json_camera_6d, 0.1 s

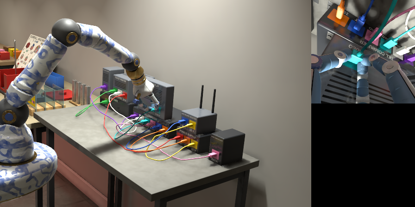R -16 18 1840, 33 74 59, -64 -28 71, 9, tips 0 -28 145, 4 2 146, -5 2 148. Base. Camera 653, 6 -96 -28
{"arm": {"position": [-0.016, 0.018, 1.840], "rotation": [-0.689, 0.616, -0.382, -0.643, -0.277, 0.714], "gripper": 0.009, "thumb": [0.000, -0.028, 0.145], "index": [0.004, 0.002, 0.146], "middle": [-0.005, 0.002, 0.148]}, "base": [0.000, 0.000, 0.000]}

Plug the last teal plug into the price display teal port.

{"arm": {"position": [-0.013, 0.017, 1.845], "rotation": [-0.683, 0.624, -0.379, -0.646, -0.275, 0.712], "gripper": 0.050, "thumb": [0.000, 0.009, 0.122], "index": [-0.038, -0.023, 0.092], "middle": [0.039, -0.023, 0.090]}, "base": [0.000, 0.000, 0.000]}
